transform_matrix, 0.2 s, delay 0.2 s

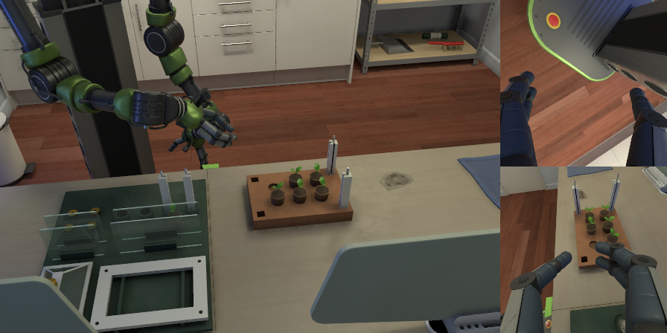R 532 167 958, 39 71 -59, 88 -48 0, 32, tips 0 -25 145, 12 24 146, -12 24 146. L 78 217 561, -28 -20 -94, -77 -53 34, 126, tips 0 75 145, 12 -74 147, -12 -74 147. Base. Camera 1406 -286 1640, -67 39 -63, 53 85 -3
right matrix: 0.281 0.878 0.387 0.532 0.523 -0.479 0.705 0.167 0.805 0.005 -0.594 0.958; gripper: 0.032; thumb: 0.000 -0.025 0.145; index: 0.012 0.024 0.146; middle: -0.012 0.024 0.146
left matrix: 0.568 -0.774 -0.280 0.078 -0.823 -0.533 -0.195 0.217 0.002 0.342 -0.940 0.561; gripper: 0.126; thumb: 0.000 0.075 0.145; index: 0.012 -0.074 0.147; middle: -0.012 -0.074 0.147
base: 0.000 0.000 0.000

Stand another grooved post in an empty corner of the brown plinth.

right matrix: 0.275 0.880 0.387 0.534 0.515 -0.475 0.714 0.154 0.812 0.003 -0.584 0.955; thumb: 0.000 -0.024 0.146; middle: -0.012 0.023 0.146
left matrix: 0.568 -0.774 -0.281 0.078 -0.823 -0.532 -0.197 0.218 0.002 0.343 -0.939 0.561
